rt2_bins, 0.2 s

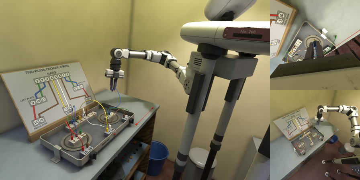R 626 297 184, -8 11 -99, -15 -98 -10, 10. Base. Camera -227 710 539, 77 -53 -35, -54 -84 9

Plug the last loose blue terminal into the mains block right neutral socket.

0 122 155 145 134 164 120 254 128 128 128
